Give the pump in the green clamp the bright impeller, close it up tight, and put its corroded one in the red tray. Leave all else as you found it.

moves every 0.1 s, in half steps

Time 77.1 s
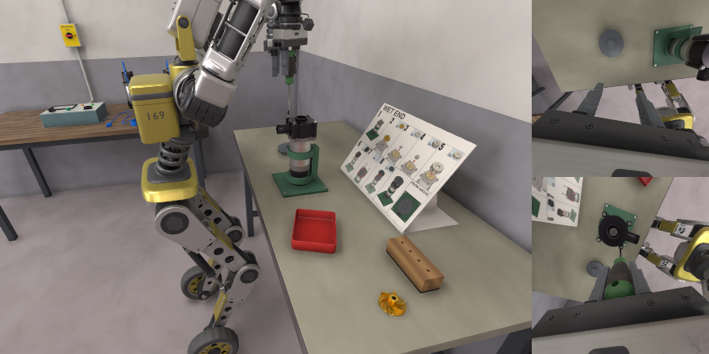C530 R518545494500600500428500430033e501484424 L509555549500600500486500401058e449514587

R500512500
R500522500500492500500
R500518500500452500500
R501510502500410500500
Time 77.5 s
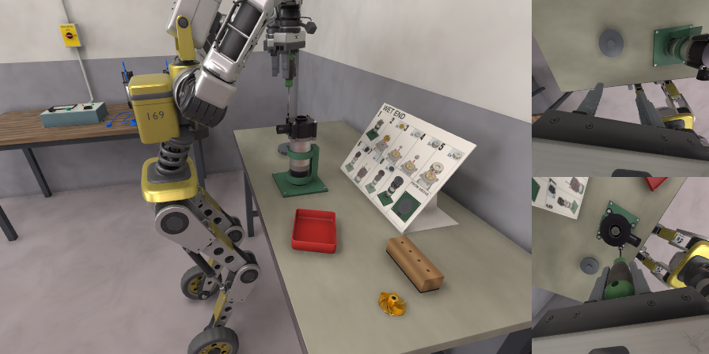C530 R518547494500600500448500415033e503485424 L508555549500600500486500401058e449514587

R501510502498390501500
R501510502499384503500
R501510502501384502500
R501510502501384502500e534532497
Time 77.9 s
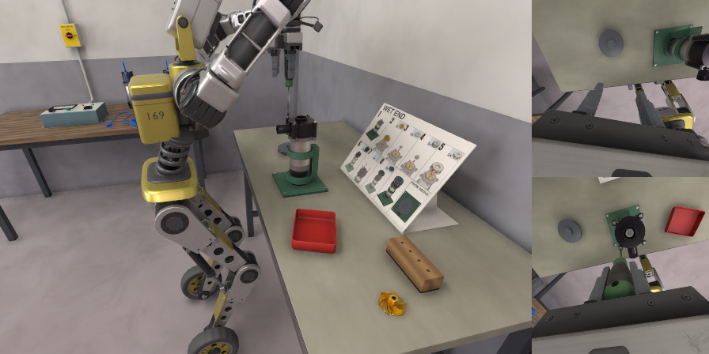C530 R518547494500600500530500405033e512492422 L508555548500600500486500401058e449514587

R501510502500384500500
R498510501500386500500
R500508500501386502500
R500508500499384503500
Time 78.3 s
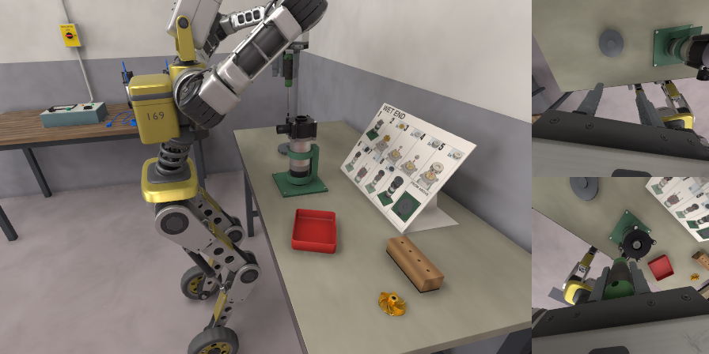C530 R518547494500600500592500461033e518499423 L508555549500600500486500401058e449514587

R500508500498384501500e527530504
R500508500500384500500e521526503
R499508498501384502500e521530503
R500508500501384502500e522534505
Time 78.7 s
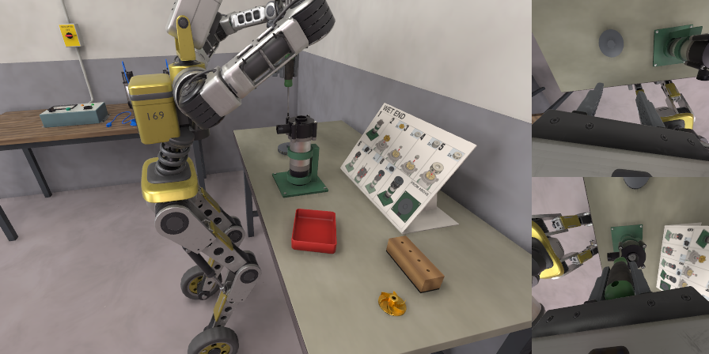C530 R517547494500600500589500545033e523505424 L508555549500600500486500401058e449514587

R500508500500386500500e522534505
R500508500500386500500e520532506
R502508499501384502500e510516501
R502508499501384502500e506512498
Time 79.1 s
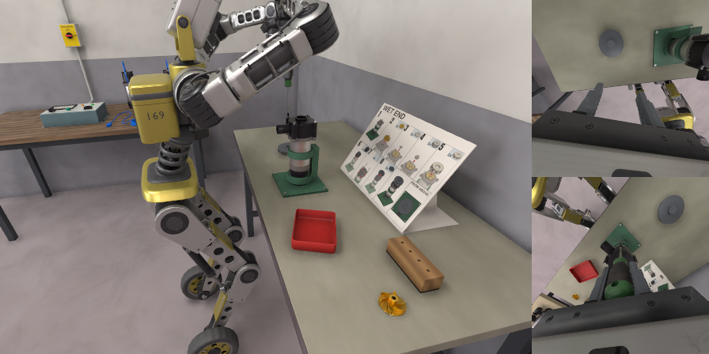C530 R517547494500600500524500597033e526510425 L508555548500600500486500401058e449514587

R502508499500384500500e503506498
R502508499500384500500e503506498
R502508499500386500500e502502496
R502506499501394502500e503504498
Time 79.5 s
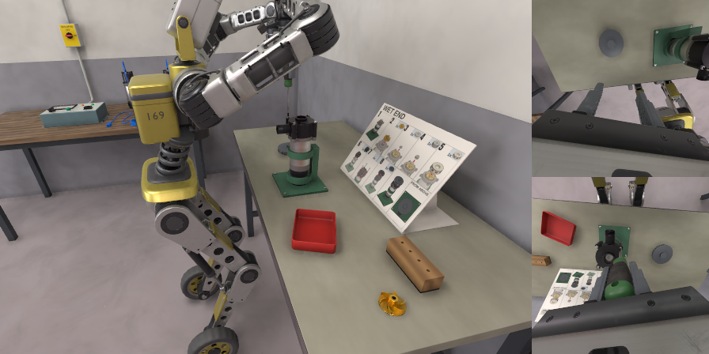C530 R517547494500600500443500582033e527510425 L508555549500600500486500401058e449514587

R503496501501432502500e496494498
R501486502500482500500e486478497
R498484501500542500500e480468494
R497492499500590500500e480468491
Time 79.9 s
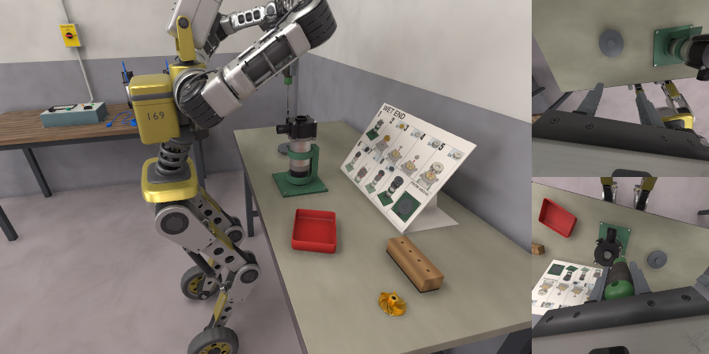C530 R517545494500600500447500585033e524507424 L508555549500600500486500401058e449514587

R501498502502610499500e481470493
R501498502499612498500
R498498501500614500500e476470496
R499500503502614499500
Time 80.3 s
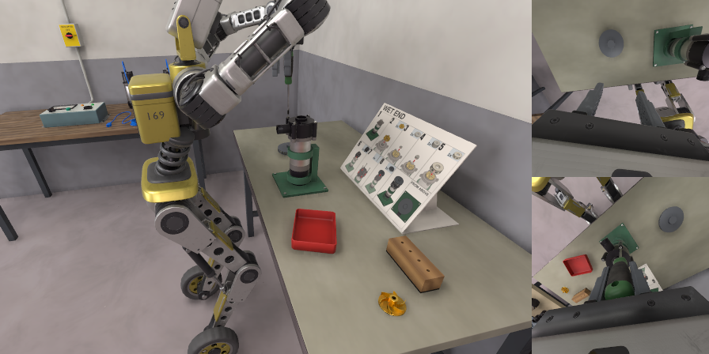C530 R517545494500600500530500596033e520500423 L508555549500600500486500401058e449514587

R501500502500614500500e472470497
R501500502500614500500
R501498502499612498500
R500498500499612498500
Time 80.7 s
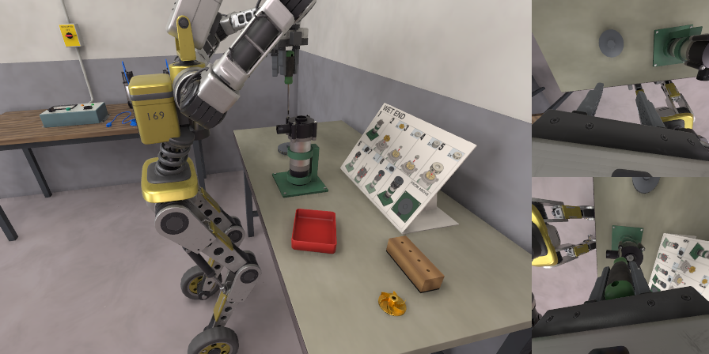C530 R517545494500600499592500540033e514494423 L508555549500600500486500401058e449514587

R503500501502614499500
R503500501502614499500
R502500499500614500500
R502500499500614500500e460470509
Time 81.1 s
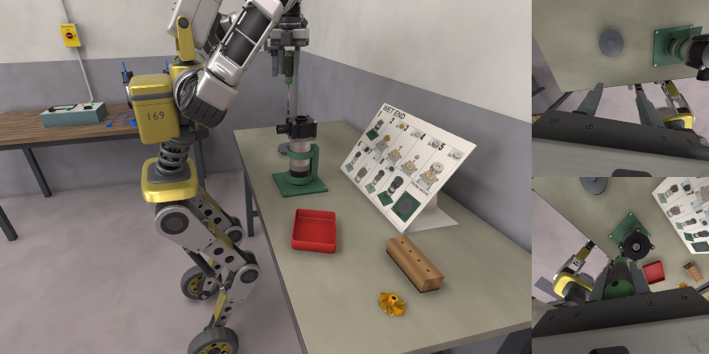C530 R518545494500600500590500456033e507489423 L509555549500600500486500401058e449514587

R502498499499612498500
R502498499499612498500e472482508
R502500499500614500500e491494501
R501500497500614500500e499500498
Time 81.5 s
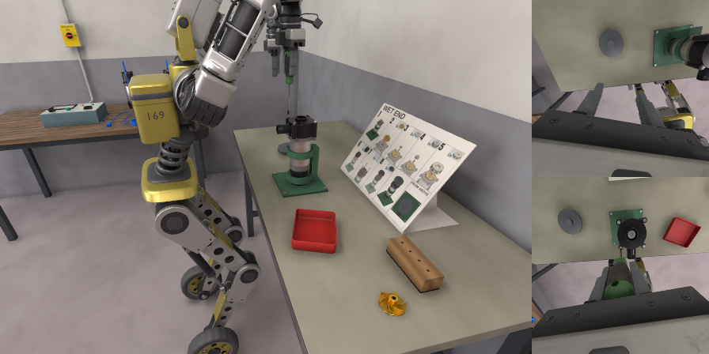C530 R518545494500600500525500403033e501485424 L509555549500600500486500401058e449514587

R501498497500612500500e499500498
R499498498499612498500e502500499
R499500498499614498500e503502498
R499500498500606500500e505504497
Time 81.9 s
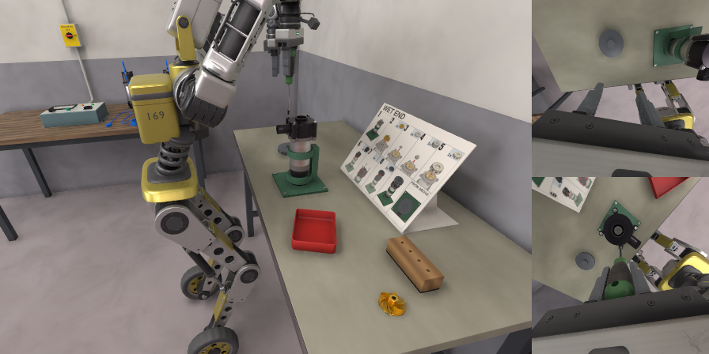C530 R518545494500600500444500417033e502485424 L508555549500600500486500401058e449514587

R500500500500566500500
R500500500500524500500e504502500
R500500500
hold
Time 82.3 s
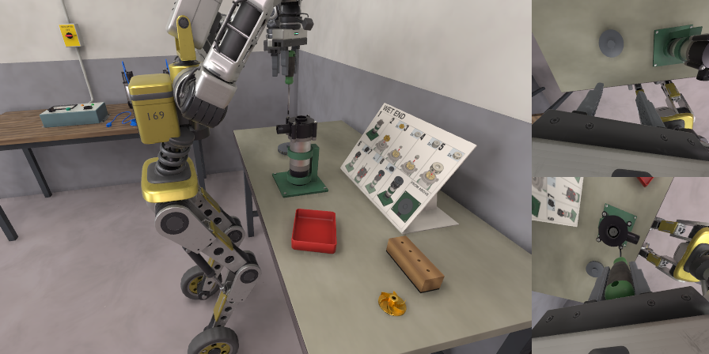C530 R518545494500600500429500430033e502485424 L509555549500600500486500401058e449514587

R500502500
R500512500
R500522500500492500500
R500518500500454500500
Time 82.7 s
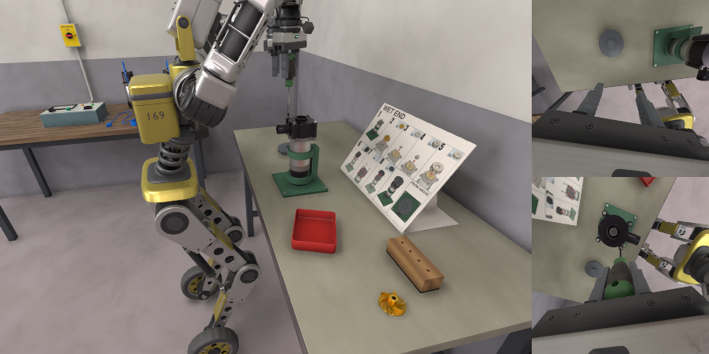C530 R518547494500600500434500425033e503486424 L508555549500600500486500401058e449514587

R501510502500410500500
R501510502499388503500
R501510502499384503500
R501510502501384502500e534530497
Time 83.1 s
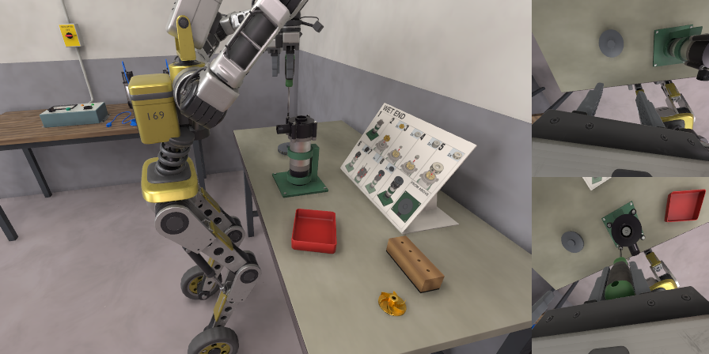C530 R518547494500600500509500400033e511492422 L508555549500600500486500401058e449514587

R500510500501386502500
R500510500500386500500
R498510501498384501500
R499508503498384501500
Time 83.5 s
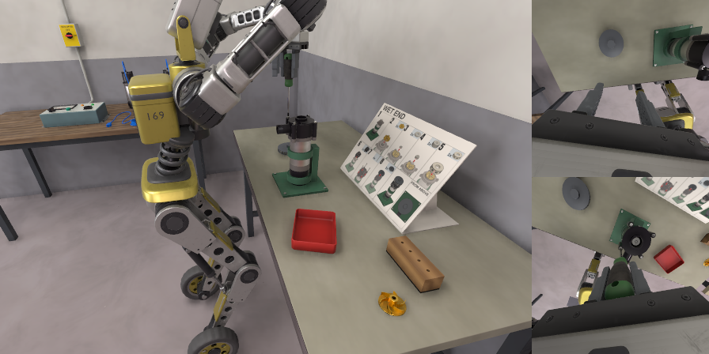C530 R518547494500600500582500442033e518498423 L508555549500600500486500401058e449514587

R500508500498384501500e527530504
R500508500501384502500e523528502
R499508498501384502500
R500508500500386500500
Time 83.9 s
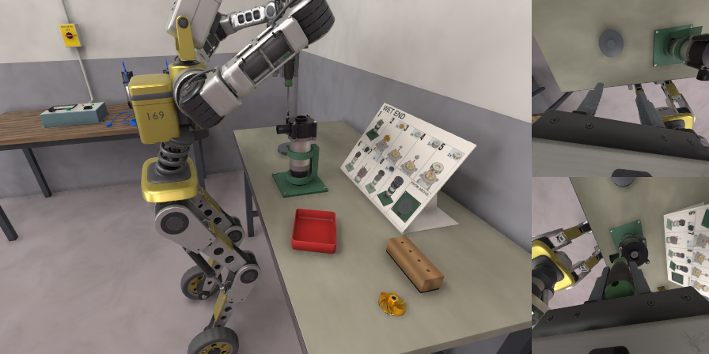C530 R517547494500600500597500524033e523504424 L508555549500600500486500401058e449514587

R500508500500386500500
R500508500500384500500
R501508497500384500500e514522503
R502508499500384500500e505508497
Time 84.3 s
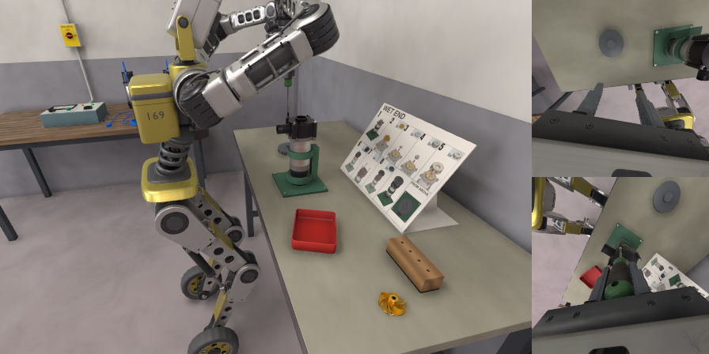C530 R517547494500600500545500589033e526510425 L508555549500600500486500401058e449514587

R502508499500384500500e501500497
R502508499500384500500e502504499
R502508499500386500500e502504499
R502508499500386500500e504506500
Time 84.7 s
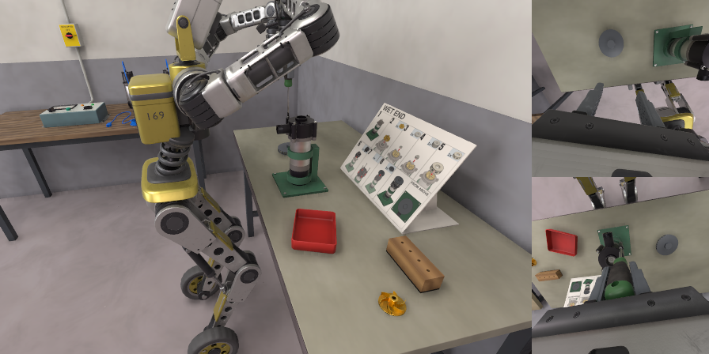C530 R517547494500600500461500592033e527510425 L508555549500600500486500401058e449514587

R502506499500392500500e499498498
R503496501500432500500e493488497
R501486502500484500500
R500484500500542500500
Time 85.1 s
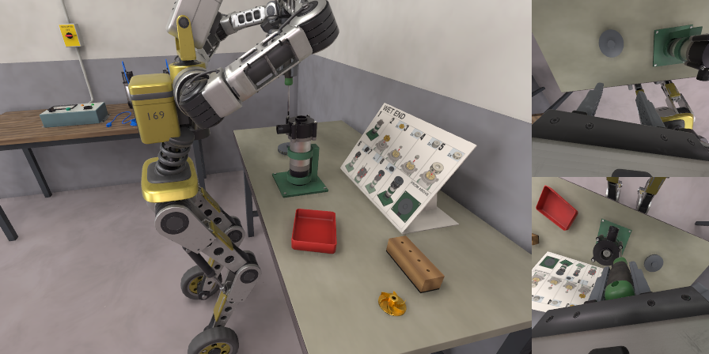C530 R517545494500600500433500574033e526509424 L509555549500600500486500401058e449514587

R498492501500588500500
R498498501500610500500e477468494
R499500503500614500500
R499498503500614500500
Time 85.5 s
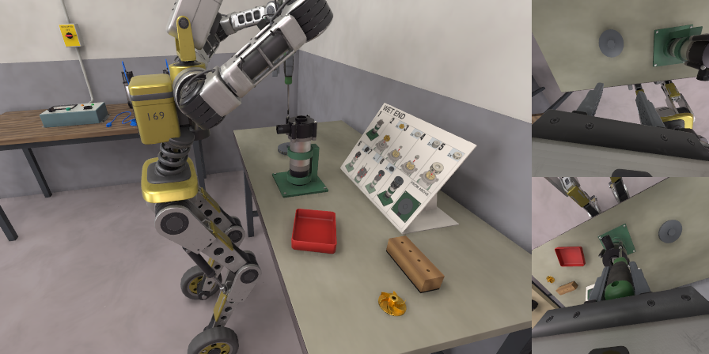C530 R517545494500600500508500600033e521503423 L508555549500600500486500401058e449515587

R501498502500612500500e476468496
R501500502499612498500
R501500502501614497500
R501500502502614499500
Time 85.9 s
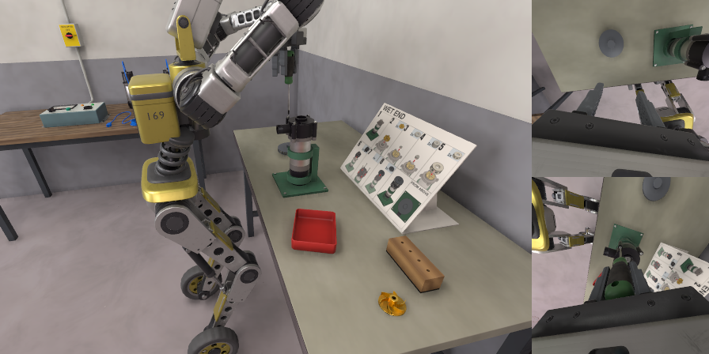C530 R517545494500600500581500559033e516497423 L508555549500600500486500401058e449514587

R500498500500614500500
R500498500500614500500
R501500502499612498500
R502500499499612498500e463470505
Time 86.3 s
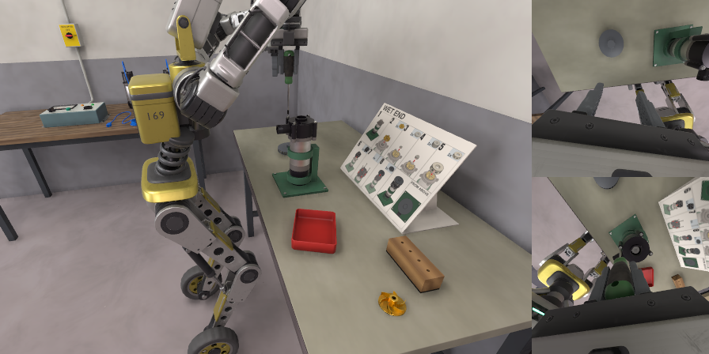C530 R518545494500600500597500477033e511491423 L509555549500600500486500401058e449514587

R503500501500614500500
R502498499500614500500e459470507
R503498498499614498500
R502500499499614498500e478486502
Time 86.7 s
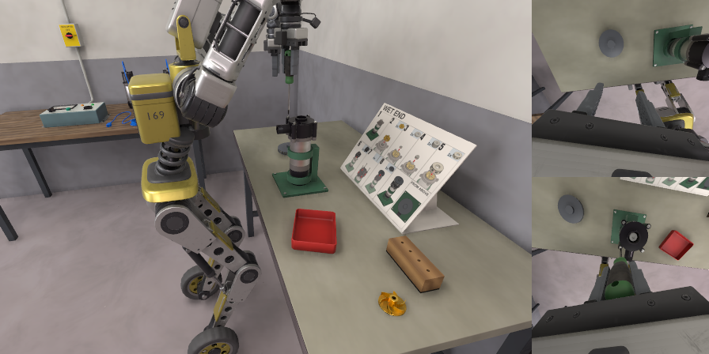C530 R518545494500600500545500411033e502485424 L508555549500600500486500401058e449514587

R499500498502612499500e496498498
R501500497500612500500e501500497
R501498497500614500500e500500500
R499500498499614498500e506504498
